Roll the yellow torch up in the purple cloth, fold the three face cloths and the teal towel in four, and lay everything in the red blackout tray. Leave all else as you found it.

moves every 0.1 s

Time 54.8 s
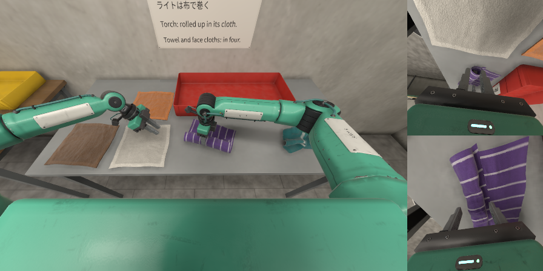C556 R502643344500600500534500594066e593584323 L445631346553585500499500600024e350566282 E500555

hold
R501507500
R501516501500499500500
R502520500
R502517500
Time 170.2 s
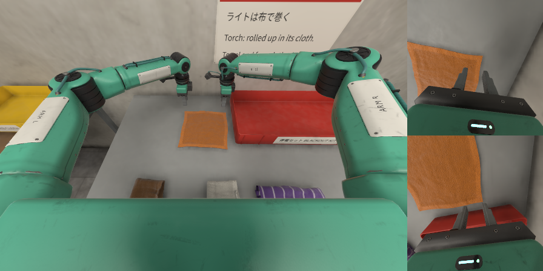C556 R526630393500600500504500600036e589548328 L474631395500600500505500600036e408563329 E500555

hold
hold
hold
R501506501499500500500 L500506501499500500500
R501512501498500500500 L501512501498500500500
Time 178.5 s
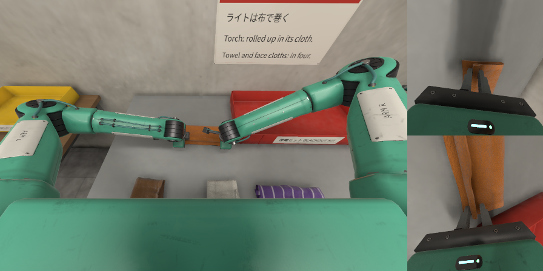C556 R524651346502591542505458590034e602552324 L472652347502591542505458591025e382576315 E500555

R500496499 L500496499500500500525
R500497499 L500497500
hold
hold
hold
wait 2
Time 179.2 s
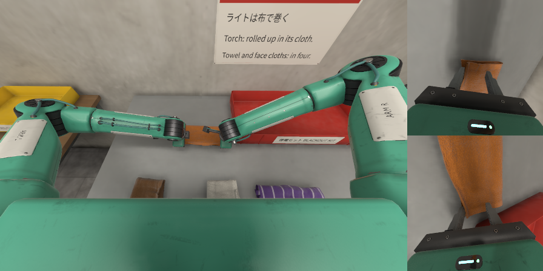C556 R524650346502591542505458591051e602551324 L472651348502591542505458591050e382575315 E500555

R500494496 L500491495
R500488494 L500483492500499500500
R501481491 L499478492498495499500
R502477489 L498480494495490497500
R505477488498499500500e506480495 L498485499493486495500
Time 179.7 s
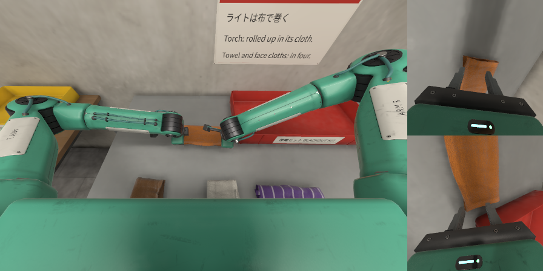C556 R525642342502591542505458591051e604547323 L472642345501592538494462592050e381572315 E500555

R508478488495499500500e511480492 L498491503492484495500
R513479489493499500500e517482489 L499494505492483495500e503499503
R516481488492499500500 L499495505492483496500
R517481489492499500500 L499495506493484496500
R517483489492499500500 L499497505493484495500
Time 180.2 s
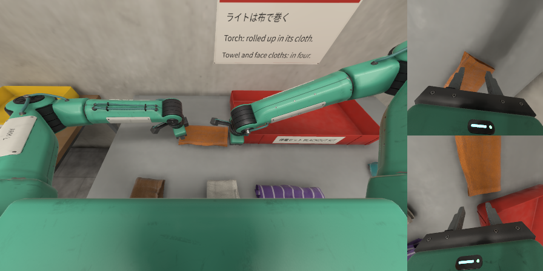C556 R532631337501595530503470595051e613537317 L471640348499597524464477590050e381572316 E500555

R518483489492499500500 L498497505493483495500
R518483489492498500500 L498497505493483495500
R520485489492499500500 L499498506493483495500
R521488489493499500500e522491481 L500499505494483496500
R523491490494499500500 L500499505494483496500
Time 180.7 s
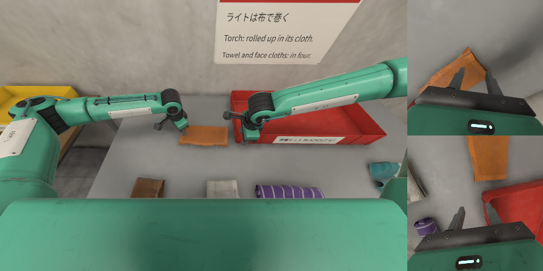C556 R542624331500599517501483599051e624532307 L470639351502599512436492576050e381574315 E500555

R524493490495500500500 L499499505494483496500
R525494490496500500500 L499499505495482496500e502501501
R525495490497500500500 L500500504496482497500
R524496490497500500500 L500501504496483497500
R524496490496500500500e521508477 L500503504496483497500
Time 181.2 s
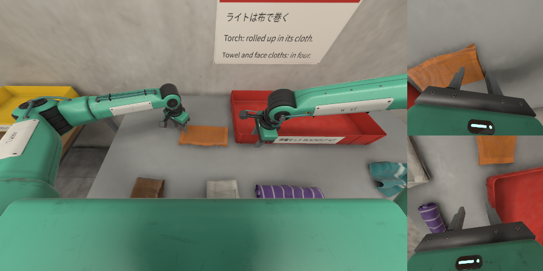C556 R555622327500600510501490600051e636532295 L470639354505600504415502552050e382575315 E500555

R524496490496500499500e523514476 L500503504497482497500
R525496490496500499500 L500502503497481498500
R525496489496500500500 L500503503497481498500
R524495490497500500500 L500503503497482498500
R522496491497500500500 L500503503497484498500
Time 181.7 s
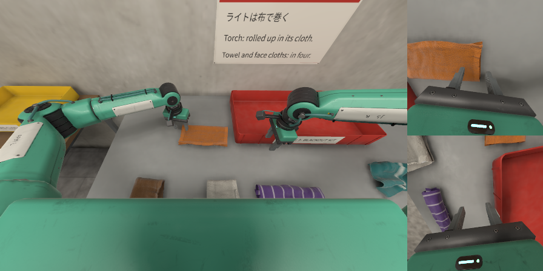C556 R567620322500600504501496600051e647538280 L470641356508600501403508524050e382579315 E500555

R519496492497500500500 L499502503497485498500
R515497494 L499502502498488498500
R511497495498500499500 L500501502499492499500
R505498497 L500500501500496500500
hold
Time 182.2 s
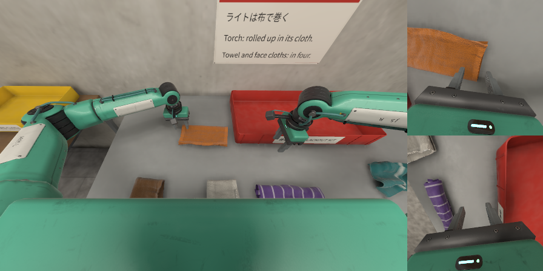C556 R575619320500600500500500600051e651540273 L471642358510599499401510505050e383580315 E500555

hold
hold
L500507498500500500496
L501515498500501499500
L501519497500502499496
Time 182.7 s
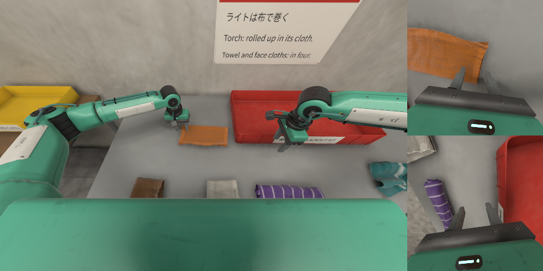C556 R575619320500600500500500600051e651540273 L471646358511599499401511506042e383582314 E500555

L502518498
L502518498500501500500e505506501
L502517498
L500512498
L500508498
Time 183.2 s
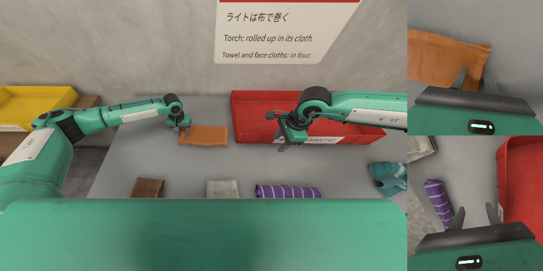C556 R575619320500600500500500600051e651540273 L472655357511599499401511507042e385586314 E500555

L499505499
L499504499
L499503499
hold
hold
L499502499500501500497
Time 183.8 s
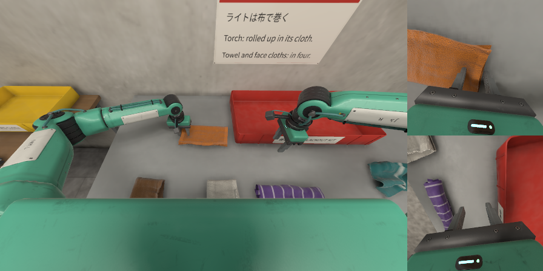C556 R575619320500600500500500600051e651540273 L472656357511599499401511507042e385587314 E500555

L499502499500501500496
hold
L499502499500500501497
hold
L498502499500499501497
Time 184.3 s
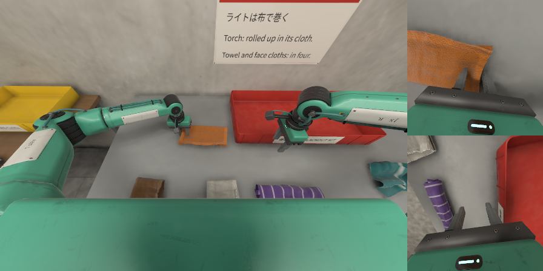C556 R575619320500600500500500600051e651540273 L472656357511599499401511508036e385587314 E500555

hold
L498502499500500500497
hold
L498502499500500501497
hold
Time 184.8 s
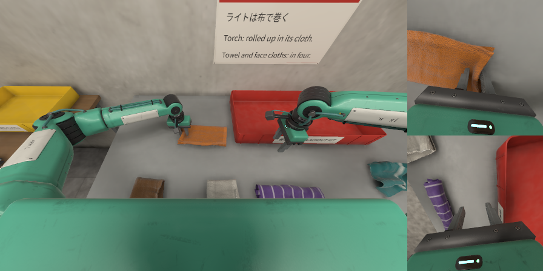C556 R575619320500600500500500600051e651540273 L472656357512599499401512508027e385587314 E500555

L497502499500500501497
hold
L497502499500500501497
L498502499
L498502499500500501497
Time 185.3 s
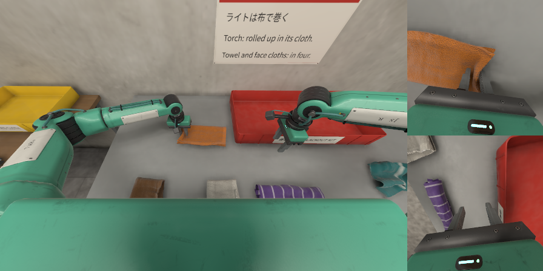C556 R575619320500600500500500600051e651540273 L472656357511599499401511508022e385587314 E500555

hold
L498503499500500501497
hold
L497503499500500501497
hold
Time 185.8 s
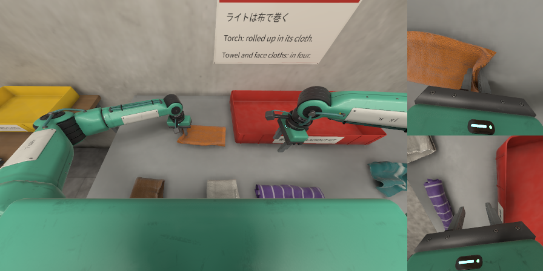C556 R575619320500600500500500600051e651540273 L472656357511599499401511508015e385587314 E500555

hold
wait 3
L498502499500500501496
L498501499
L498502499500500500497
L498502499
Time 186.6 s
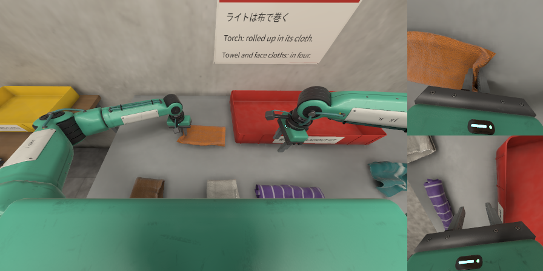C556 R575619320500600500500500600051e651540273 L472655357511599499401511508012e385586314 E500555

L498502499500499501497
hold
hold
hold
L498502499500500500497
L500498499
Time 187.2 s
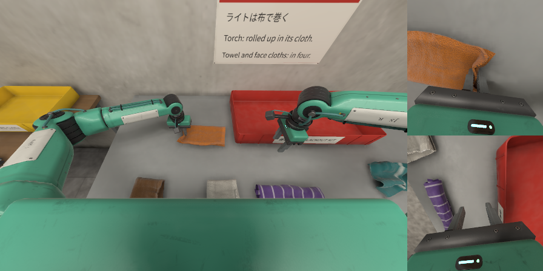C556 R575619320500600500500500600051e651540273 L472655357511599499401511508009e385586314 E500555

L505493499500500501500
L510485498500501503500
L515479498500501504497
L518476498500500504500
L518476497501500503500
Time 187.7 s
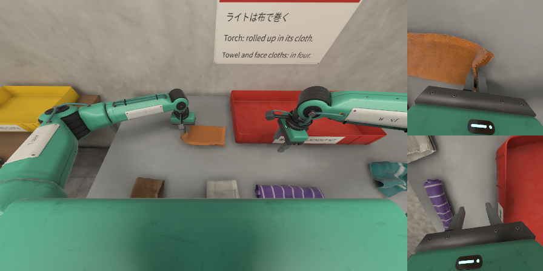C556 R575619320500600500500500600051e651540273 L478648357506600499401506508006e390583318 E500555

L518478497501500503500e518487513
L517479498500500504500
L517481498500500504500
L518484497500500503500
L518486497500500503500
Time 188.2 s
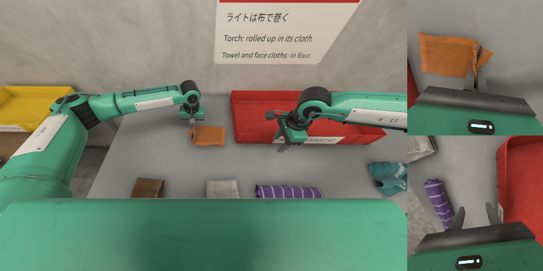C556 R575619320500600500501500600051e651540273 L486639356501600500400501508006e400578324 E500555

L517488498501501504500
L517490498501501504500
L517493498500500504500
L517496498500500504500
L517499498501500503500
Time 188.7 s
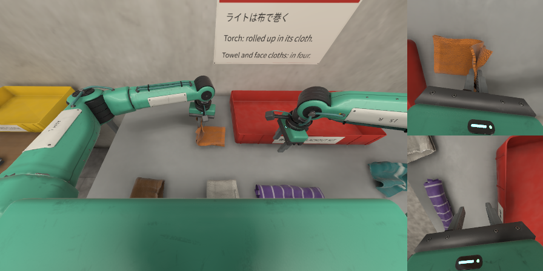C556 R575619320500600500500500600051e651540273 L497634355493600500401493509006e411576328 E500555

L517501497501500503500
L517504497501500504500
L517507497500500504500
L517509498500500504500
L517511498501500504500e525501503
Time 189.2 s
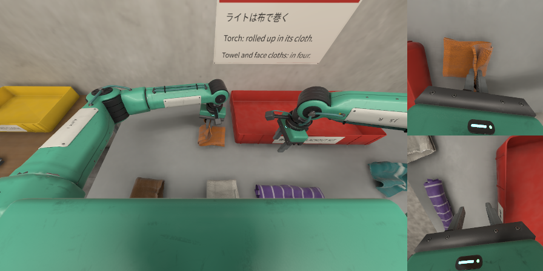C556 R574619320500600500500500600051e651540273 L506637354487599501401487509006e423577330 E500555

L517513498501501503500
L517514498501501503500
L517516497500500504500
L516516497500500504500
L515516498500500503500
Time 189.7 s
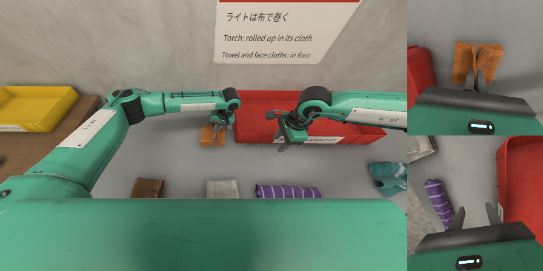C556 R574619320500600500500500600051e651540273 L516644353480598501402480509006e436579331 E500555

L512513498501500502500
L509510498501500502500
L505505499
L502502499
hold
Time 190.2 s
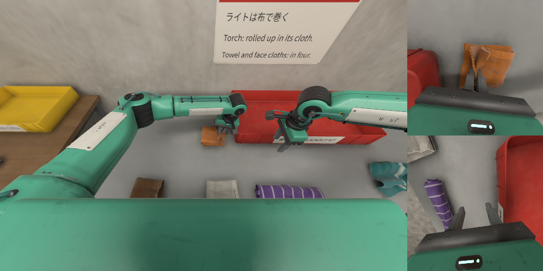C556 R574619320500600500500500600051e651540273 L520649353478598502403478509006e443581330 E500555

hold
hold
hold
L499497499500500500540
L499496499500500500540
L499495499500500500540
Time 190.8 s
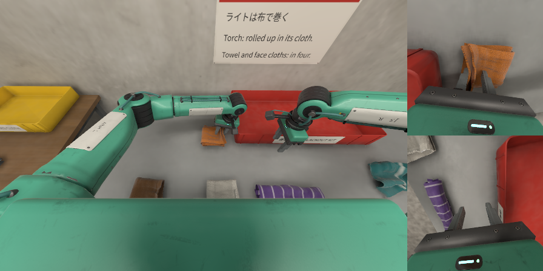C556 R574619320500600500500500600051e651540273 L520649353478598502403478509041e442581330 E500555

L499495499500500500523
L499496499
hold
hold
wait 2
R497499505500497500496 L501488499500500500496
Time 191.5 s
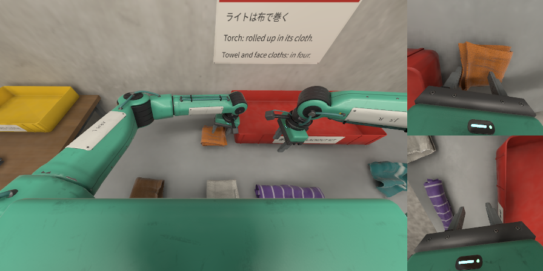C556 R574619320500600500500500600051e651540273 L520648353478598502403478509064e442581330 E500555

R494498511500493500500e492493514 L504476499
R491498517501488500496 L505464499500500500496
R489498522501485500500 L500458499500500499500e499477505
R488498524500484500500 L485462502500500498496
R488497525500484500500 L469472505500499497500
